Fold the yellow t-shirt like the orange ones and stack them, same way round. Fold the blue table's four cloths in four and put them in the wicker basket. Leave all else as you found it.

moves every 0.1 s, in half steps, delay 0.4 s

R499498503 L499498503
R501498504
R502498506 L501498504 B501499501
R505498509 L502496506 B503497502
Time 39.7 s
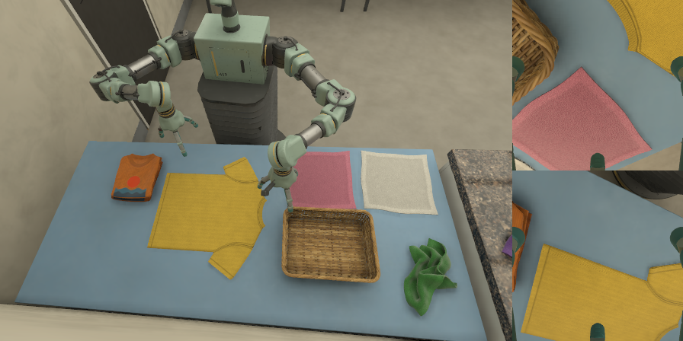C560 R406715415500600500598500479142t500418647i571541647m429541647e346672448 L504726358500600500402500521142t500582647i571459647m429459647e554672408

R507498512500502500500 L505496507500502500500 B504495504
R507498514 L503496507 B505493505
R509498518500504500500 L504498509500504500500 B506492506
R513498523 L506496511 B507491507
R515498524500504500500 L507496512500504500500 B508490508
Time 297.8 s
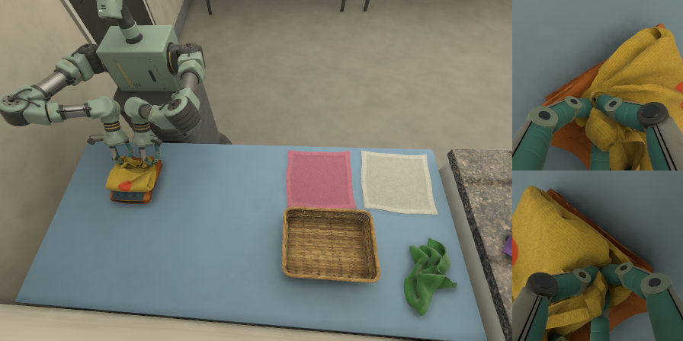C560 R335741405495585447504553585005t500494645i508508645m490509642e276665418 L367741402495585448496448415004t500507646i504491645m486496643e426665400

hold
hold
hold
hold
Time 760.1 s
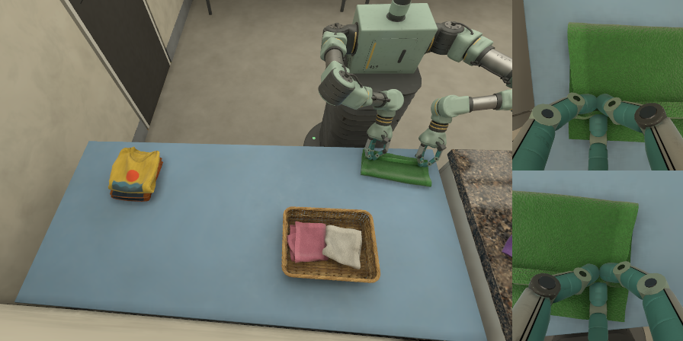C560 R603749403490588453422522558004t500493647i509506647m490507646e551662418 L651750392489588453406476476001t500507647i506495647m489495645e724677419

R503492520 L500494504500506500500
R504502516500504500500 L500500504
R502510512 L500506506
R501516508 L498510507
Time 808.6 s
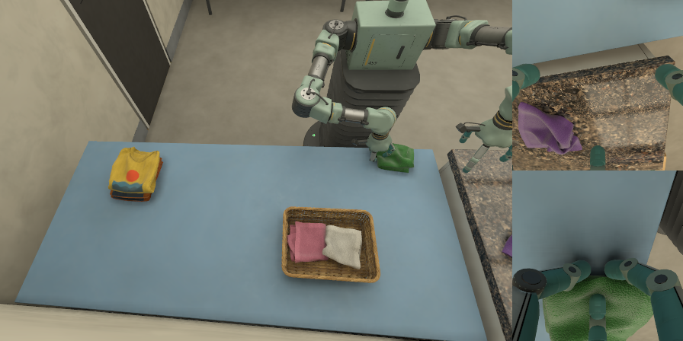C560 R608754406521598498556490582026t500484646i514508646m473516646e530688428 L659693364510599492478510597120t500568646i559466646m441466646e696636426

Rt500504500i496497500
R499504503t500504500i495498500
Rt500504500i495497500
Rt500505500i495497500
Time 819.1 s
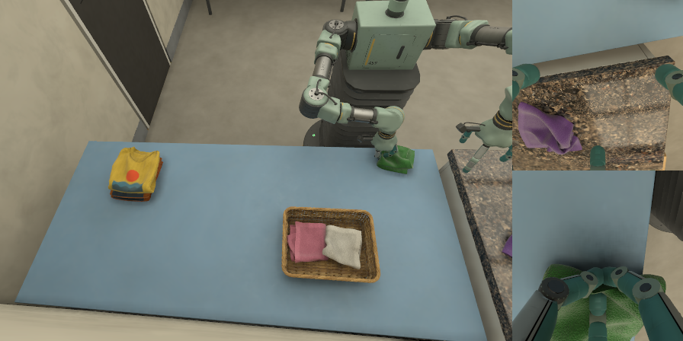C560 R612753406515599498565492575004t500500646i504509648m482511642e536686426 L659693364510599492478510597120t500568646i559466646m441466646e696636426

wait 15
R501496502500500500500 L504498509
R503490501499500498500 L510498515499498503500
R506480500498500494500 L515498524499496503500
R510472498497500493500 L522498530499494503500
R511464496496500491500 L524500536501492502500
R511456496496498489500 L527500539501492504500
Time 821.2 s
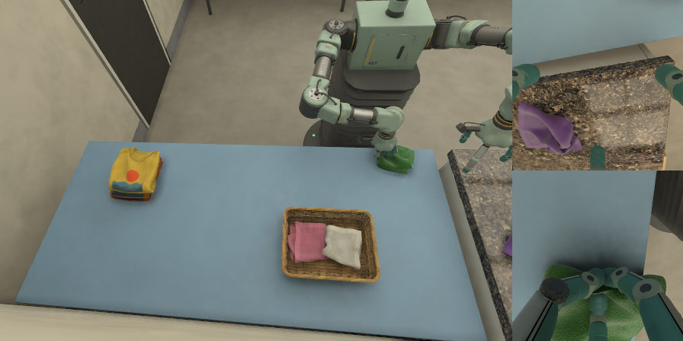C560 R612754406515599498565492575004t500501646i503509648m483511642e536686426 L659693365510599492478510597120t500568646i559466646m441466646e696636426

R511450494494498489500 L528500541500492504500
R512442491494498489500 L528500545500490504500
R511434489495498491500 L527500550500490504500
R511424485495498491500 L526502552500490504500
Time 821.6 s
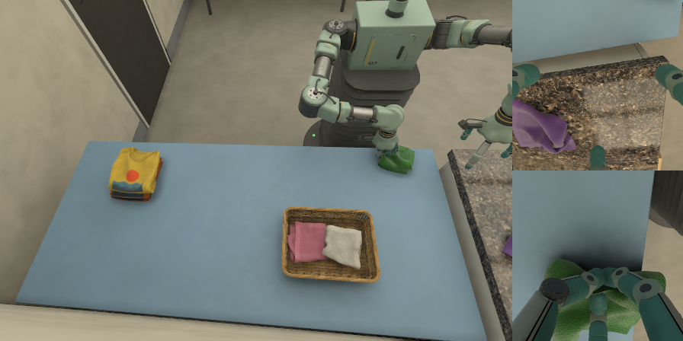C560 R613750406518598497565490575004t500501646i503509648m483511643e535685426 L662693368509599492475510596120t500568646i559466646m441466646e702636428

R508418482493498492500 L525500555500490504500
R507410480493496492500 L523502555500488504500
R503408480491496493500 L520502559502488506500
R500404478491496493500 L518502559502488506500
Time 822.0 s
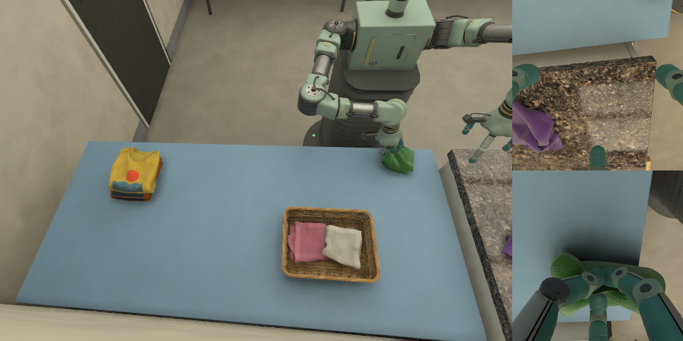C560 R615742404523597494563489577004t500501646i503509648m483511643e534682426 L667694375507599492470509595120t500568646i559466646m441466646e710636432

R496406478492498495500 L516502560500490506500
R491408476490498497500 L514502559500490504500
R483410477492496501500 L513504557500490504500
R478414476492496501500 L512504555500490504500
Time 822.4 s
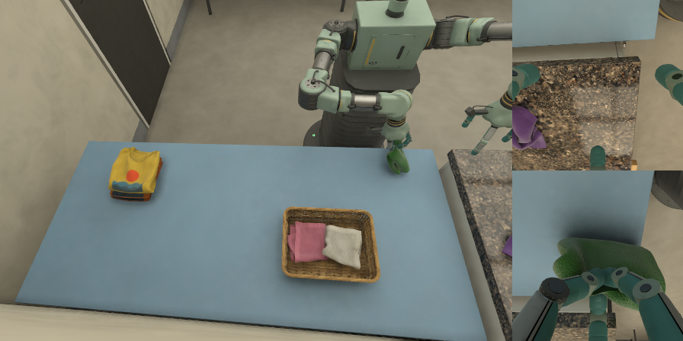C560 R617729401527596491562490578004t500501646i503509648m483511643e534675427 L671694383505600492464509593120t500568646i559466646m441466646e719636437

R473416478492496501500 L511504553501490504500
R471422479492498501500 L511504551501490504500
R469426480492498501500 L509502548501492504500
R469434480494498500500 L508502544500492504500
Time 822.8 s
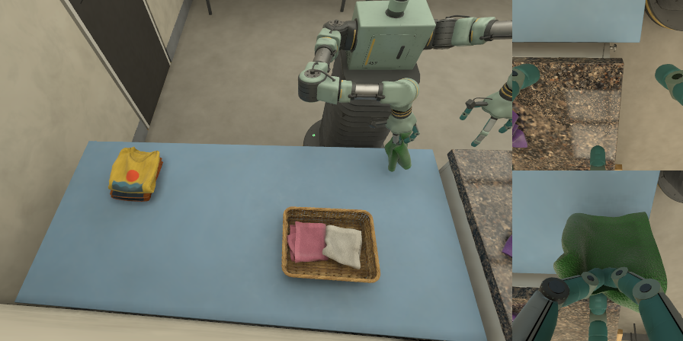C560 R616714397529595487560492579004t500501646i503509648m483510643e533667428 L673695392502600492459508591120t500568646i559466646m441466646e727637441

R472442483494498500500 L506502538
R475450486 L506502532501494502500
R482466492 L502500523
R490480497498500501500
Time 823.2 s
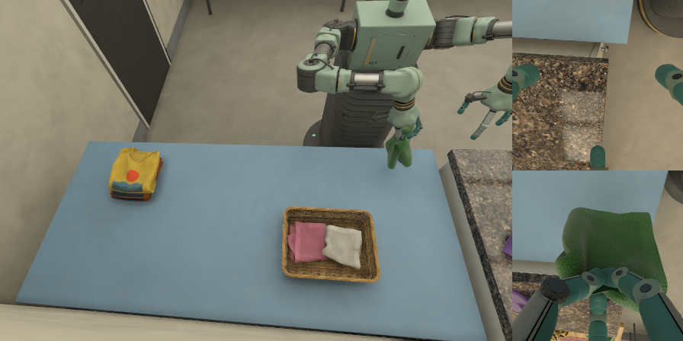C560 R612702393529594483559496581004t500501646i503509648m483510643e532659431 L676696400500600493453507588120t500568646i559466646m441466646e732639445

L498498507500500500500
hold
R499498503
hold
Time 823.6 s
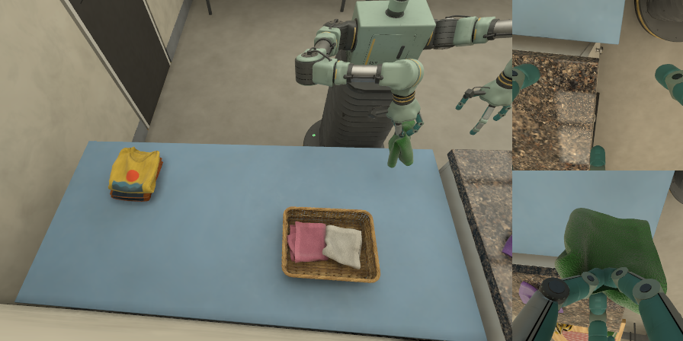C560 R608694390529594481558499581004t500501646i503509648m483510643e530654433 L677697405499600493451506587120t500568646i559466646m441466646e736641448

L499496503
hold
hold
hold
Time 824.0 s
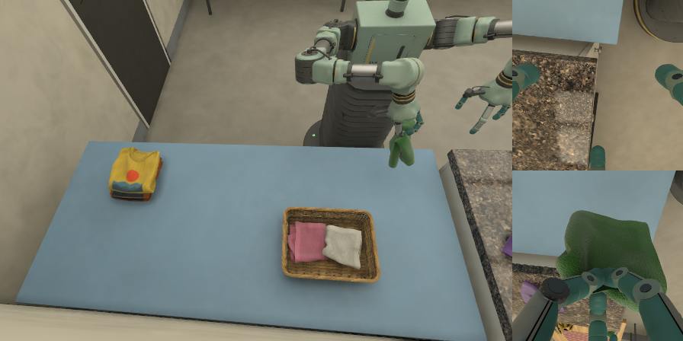C560 R607693389528594481558499581004t500501646i503509648m483510643e530653433 L677697406499600493450506587120t500568646i559466646m441466646e736641448

hold
hold
B503495500
B508486500
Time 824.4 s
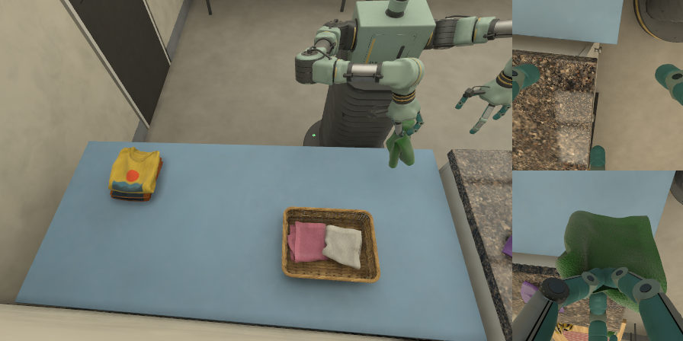C560 R607693389528594481558499581004t500501646i503509648m483510643e530653433 L677697406499600493451506587120t500568646i559466646m441466646e736641449

B515473500
B521462501
B526453501
B530446501
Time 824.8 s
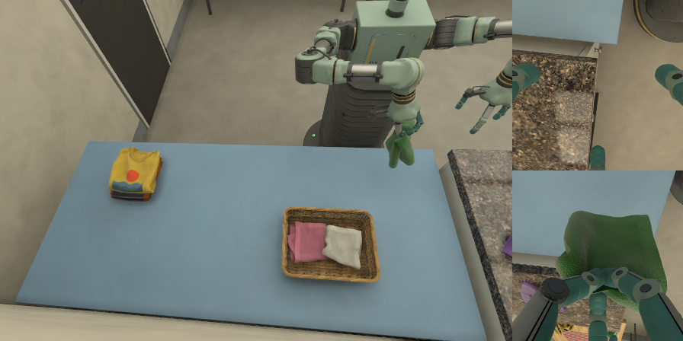C560 R607693389528594481558499581004t500501646i503509648m483510643e530653433 L677697406499600493451506587120t500568646i559466646m441466646e736641448

B533442500
B534440500
B534440501
B532443501
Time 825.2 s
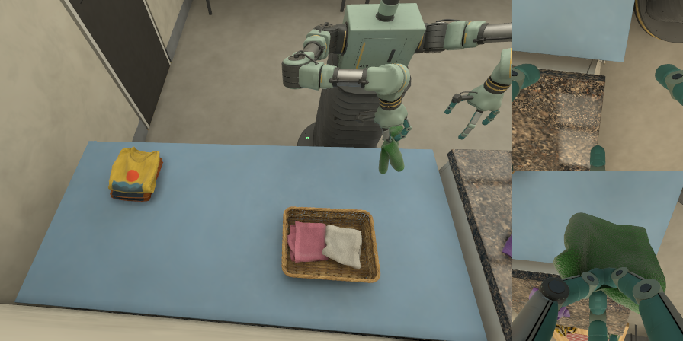C560 R593693383528594481558499582004t500501646i503509648m483510643e515654427 L662697399499600493450506587120t500568646i559466646m441466646e721640442

B529448501
B525456500
B520466500
L506498504 B513477500
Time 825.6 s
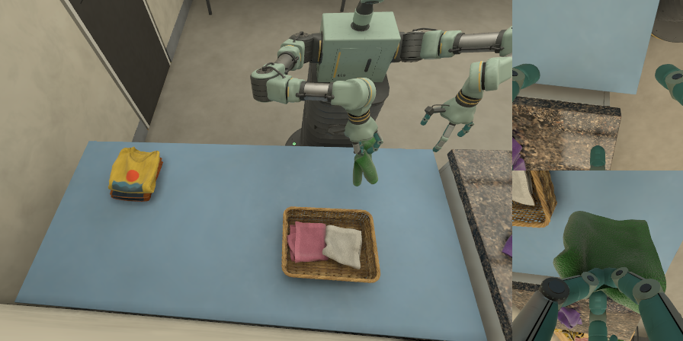C560 R569693372528594481558499582004t500501646i503509648m483510643e491653415 L638697388499600493450506587120t500568646i559466646m441466646e697641431

B506489500
hold
hold
hold
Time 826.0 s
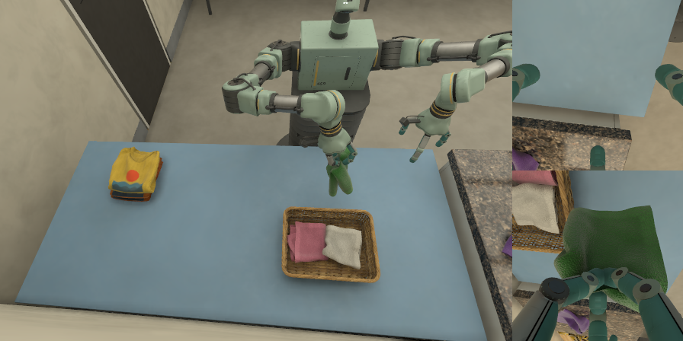C560 R548693363529594481558499582004t500501646i503509648m483510643e472653406 L618697379500600493450506587120t500568646i559466646m441466646e678641423

hold
hold
hold
hold
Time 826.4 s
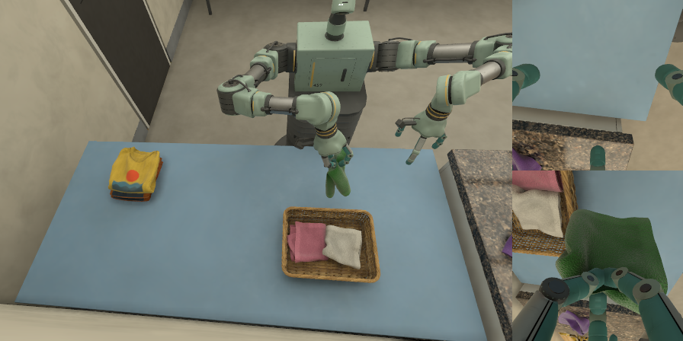C560 R547693362528594481558499582004t500501646i503509648m483510643e469653405 L616697379499600493450506586120t500568646i559466646m441466646e676641422

hold
hold
R499498503
hold
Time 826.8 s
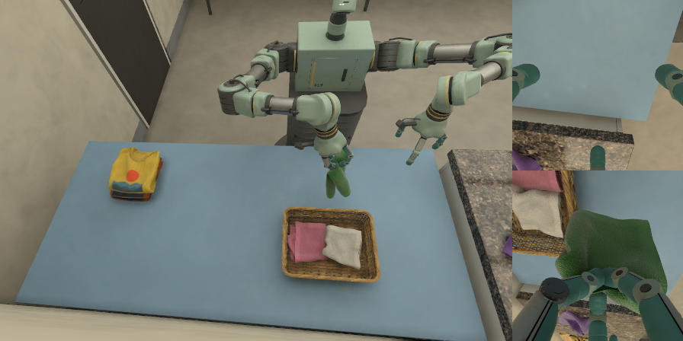C560 R547693361528594481558499582004t500501646i503509648m483510643e469653405 L616697378499600493450506587120t500568646i559466646m441466646e675641421

hold
hold
hold
hold
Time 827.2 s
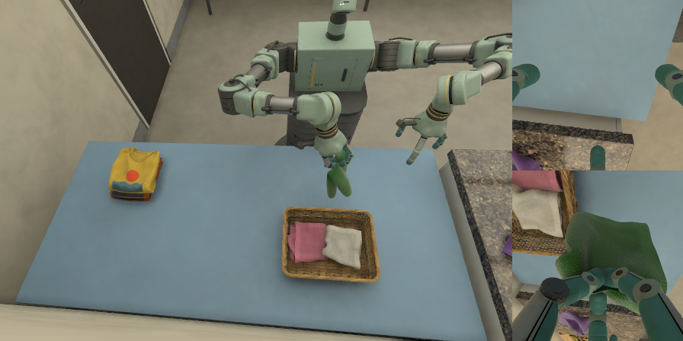C560 R547693362528594481558499582004t500501646i503509648m483510643e469653405 L616697378499600493450506586120t500568646i559466646m441466646e675641421

hold
hold
hold
hold
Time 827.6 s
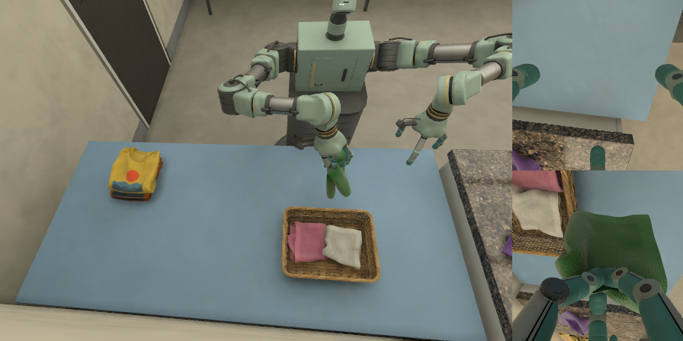C560 R547693362528594481558499582004t500501646i503509648m483510643e469653405 L616697378499600493450506586120t500568646i559466646m441466646e675641421

hold
hold
hold
R499494492
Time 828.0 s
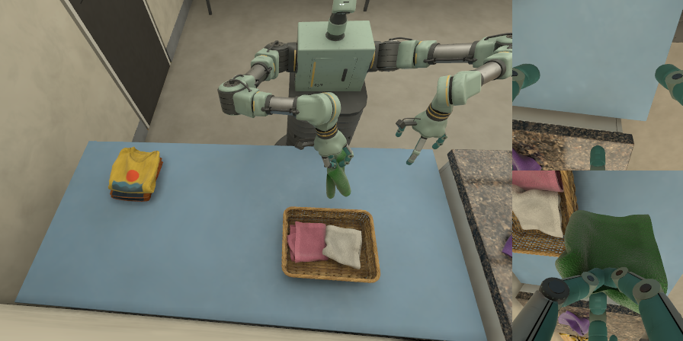C560 R547693362528594481558499582004t500501646i503509648m483510643e469653405 L616697378499600493450506587120t500568646i559466646m441466646e675641421

R501492480499500498500
R503488467
R504488458497500497500
R505488451
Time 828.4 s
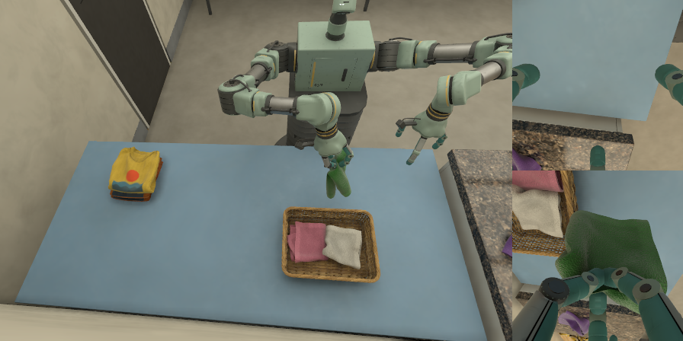C560 R547693362528594481558499582004t500501646i503509648m483510643e469653405 L616697378499600493450506587120t500568646i559466646m441466646e675641421

R507488444495500498500
R509490439
R510492434495502498500
R513494431494502496500
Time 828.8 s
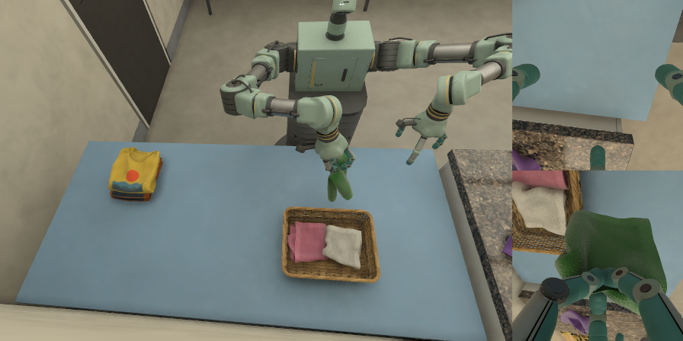C560 R547692357529594481558499582004t500501646i503509648m483510643e472653404 L616697378499600493450506586120t500568646i559466646m441466646e675641421

R514496429
R515496426494500496500
R517498425496500495500
R517502421495500493500
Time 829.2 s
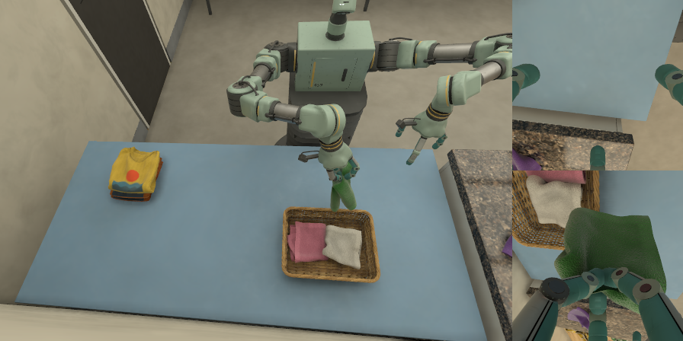C560 R549691348530593479558500582004t500501646i503509648m483510643e477653402 L616697378499600493450506586120t500568646i559466646m441466646e675641421

R520508418495500491500
R520512418493500492500
R522516423493500492500
R522522440493500494500
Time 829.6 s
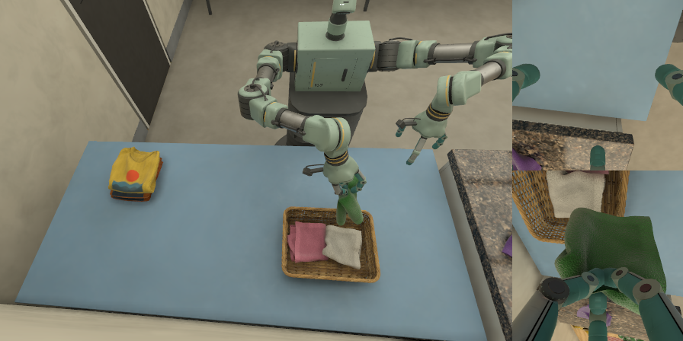C560 R551691335532592477558500582004t500501645i503509648m483510643e486654399 L616697378499600493450506586120t500568646i559466646m441466646e675641421

R522526457495500493500
R520532473
R517540483
R515546490
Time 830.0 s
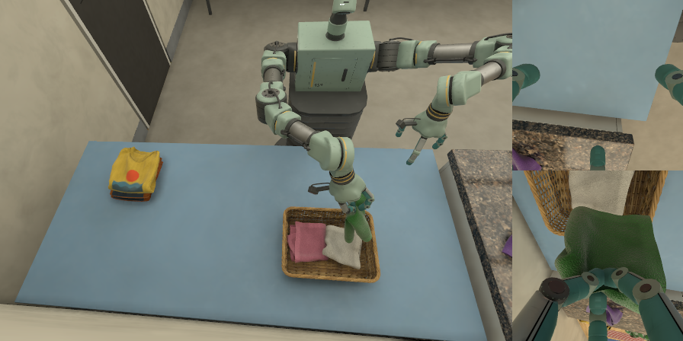C560 R555692322536590475558500582004t500501645i503509648m483510643e500657396 L616697378499600493450506586120t500568646i559466646m441466646e675641421

R513550495502502499500
R513548500
R510542503
R504528505500500500500
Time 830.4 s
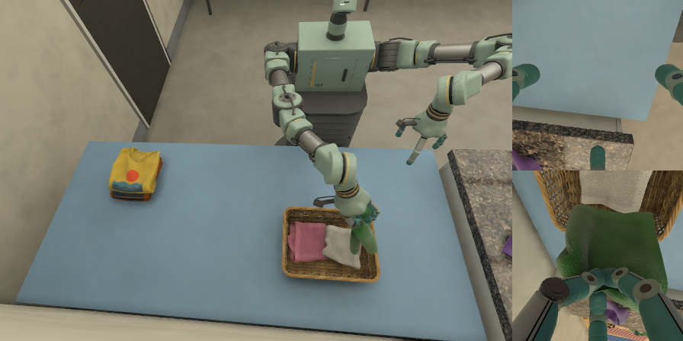C560 R559698315538589474557500582004t500501645i503509648m483510643e510661395 L616697378499600493450506586120t500568646i559466646m441466646e675641421

R500514506
hold
hold
hold
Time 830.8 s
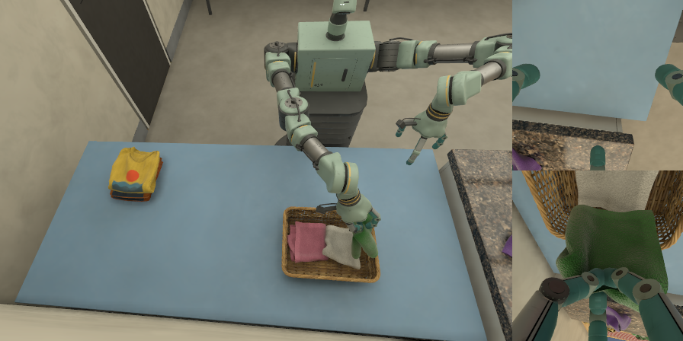C560 R561706313538589474558499582004t500501645i503509648m483510643e515665394 L616697378499600493450506587120t500568646i559466646m441466646e675641421

hold
hold
hold
hold
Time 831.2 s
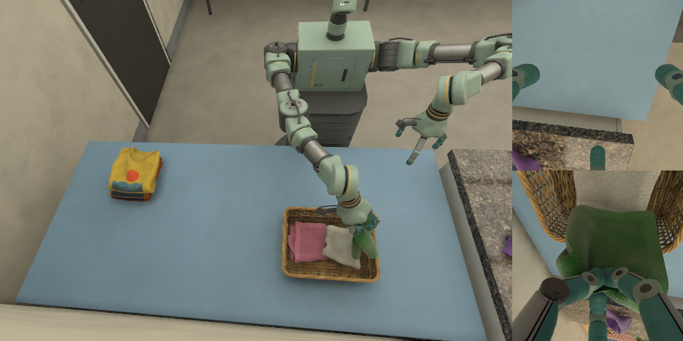C560 R562708313538589474558499582004t500501645i503509648m483510643e515666394 L616697378499600493450506586120t500568646i559466646m441466646e675641421

hold
hold
hold
hold
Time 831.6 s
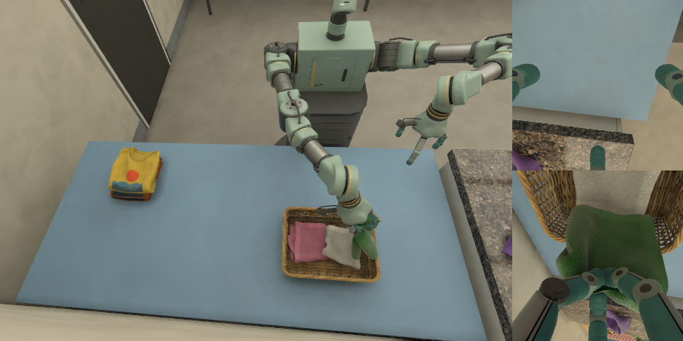C560 R562708313538589474558499582004t500501645i503509648m483510643e515666394 L616697378499600493450506587120t500568646i559466646m441466646e675641421

hold
hold
hold
hold
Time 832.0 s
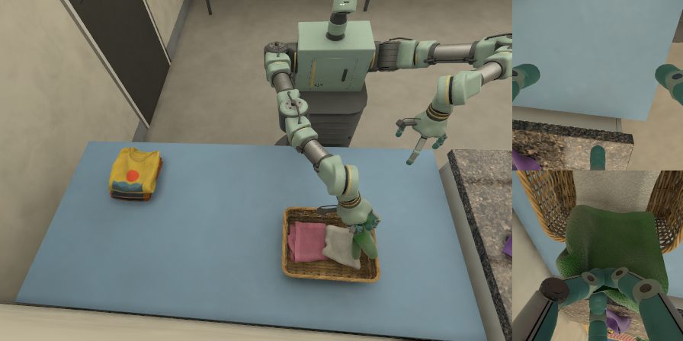C560 R562708313538589474558499582004t500501645i503509648m483510643e515666394 L616697378499600493450506586120t500568646i559466646m441466646e675641421

R505500507499500498500
R515504505
R524510506498500494500
R526514505498500494500
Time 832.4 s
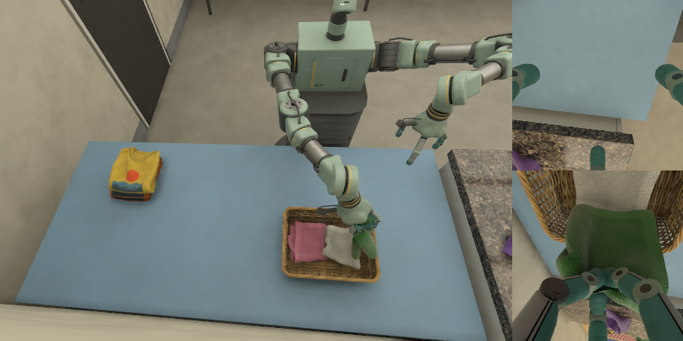C560 R562708313538589474558499582004t500501645i503509648m483510643e515666394 L616697378499600493450506586120t500568646i559466646m441466646e675641421

R524518506497498493500
R517520504497498493500
R508526504
R497532503499500496500
